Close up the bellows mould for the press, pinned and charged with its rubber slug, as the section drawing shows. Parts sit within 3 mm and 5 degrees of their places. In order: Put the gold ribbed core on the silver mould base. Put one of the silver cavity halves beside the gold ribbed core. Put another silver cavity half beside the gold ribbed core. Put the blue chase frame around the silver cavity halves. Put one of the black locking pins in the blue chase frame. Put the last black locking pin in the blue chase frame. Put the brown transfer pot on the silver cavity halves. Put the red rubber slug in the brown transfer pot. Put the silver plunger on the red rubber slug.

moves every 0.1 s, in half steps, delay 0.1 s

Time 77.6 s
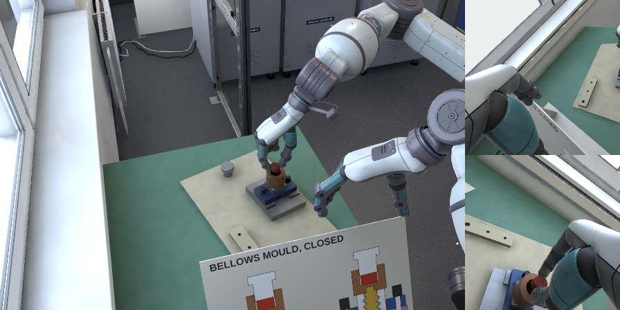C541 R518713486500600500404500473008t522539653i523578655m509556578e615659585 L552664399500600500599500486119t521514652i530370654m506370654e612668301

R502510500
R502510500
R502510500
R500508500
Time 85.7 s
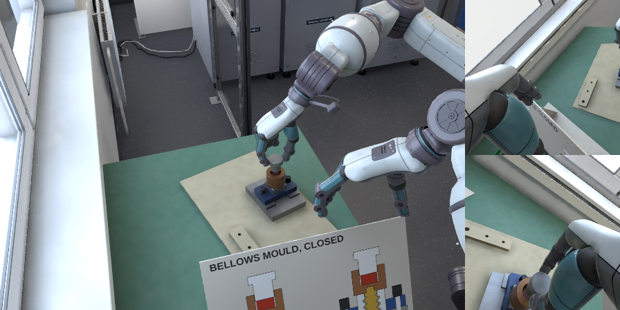C541 R518709485500600500404500473020t521529653i523583655m509555580e614658584 L552664399500600500599500486119t521514652i530370654m506370654e612668301

R502508498
R502510498
R500510500
R500510500
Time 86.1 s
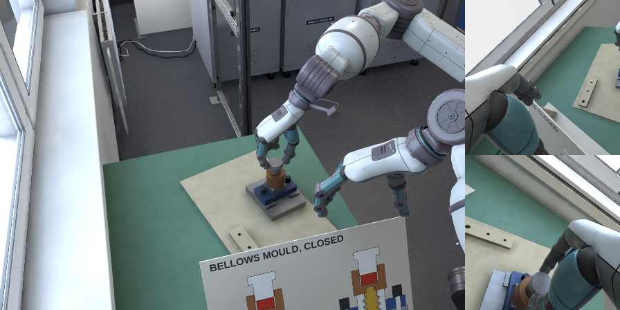C541 R519711485500600500404500473020t521529653i523583655m509555580e614659584 L552664399500600500599500486119t521514652i530370654m506370654e612668301

R500510500e500496498
R500508500
R500504500
R500504500
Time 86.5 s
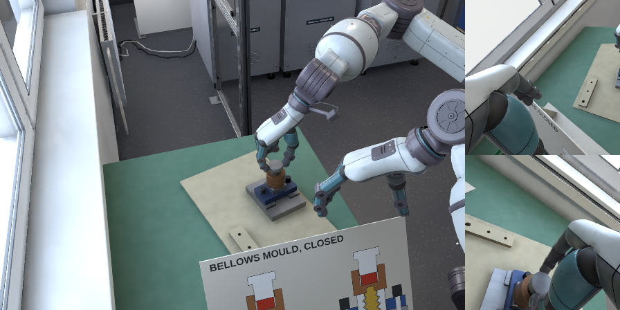C541 R518713485500600501404500473020t521529653i523583655m509555580e614659584 L552664399500600500599500486119t521514652i530370654m506370654e612668301

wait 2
Rt501511498i501489498m500500499
R500500500t500502500i500498500m500500499
Rt500499500i500501500m500500501
Rm500500501
Rt500499500
Ri500501500
Rt500496500i499504500
Rt500493499i499509499m500499505
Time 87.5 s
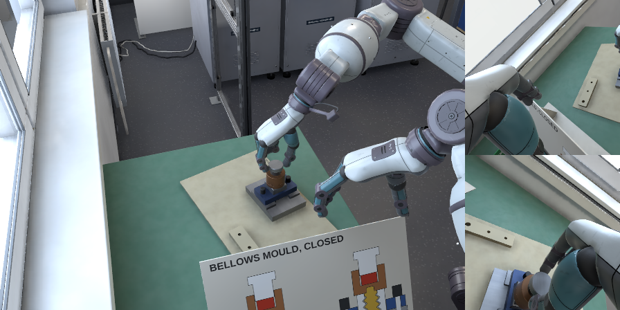C541 R518713485500600500404500473024t521526653i522586655m509555580e614659584 L552664399500600500599500486119t521514652i530370654m506370654e612668301

Rt500495500i499507500m500500507
R500494500t501499500i500503500m500500507
R500486500t500502500m499500507
R500468500t500502500m499499506
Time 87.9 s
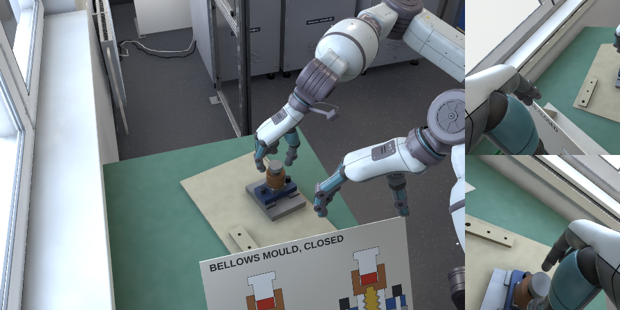C541 R518712485500600500404500473032t521522653i522593655m509555587e614659584 L552664399500600500599500486119t521514652i530370654m506370654e612668301

R502452502
R513442513m500500502
R529440527
R538446539e533504531
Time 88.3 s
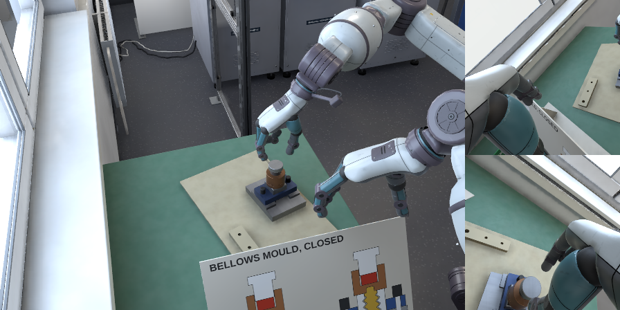C541 R520702486500600500404500473030t521523653i522593655m508554592e616656584 L552664398500600500599500486119t521514652i530370654m506370654e613668301

R540458540e534518537
R536470537
R527476528
R518482516
